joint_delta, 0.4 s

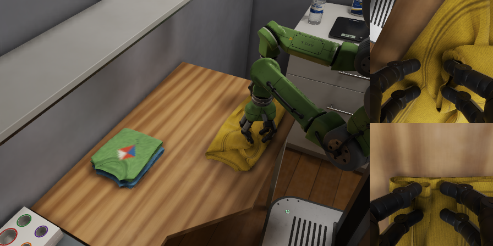R joints 4 -26 24 100 138 122 -39, 343 -217 25, -1 0 -100, -99 13 1, 19, tips 18 -18 146, 18 17 146, -18 18 147, -18 -18 147. L joints -39 -19 25 94 138 123 22, 315 6 30, -1 0 -100, 90 43 -1, 25, tips 18 20 147, 18 -20 147, -18 -21 147, -18 21 147. Torso joints 784. Base. Camera 209 790 802, 31 -67 -68, -92 -39 -4

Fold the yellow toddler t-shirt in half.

R501473499529507487506501t500499500i500501501m500500500r500499500 L475489502514491503523501t500501500i500499500m500499500r500501500
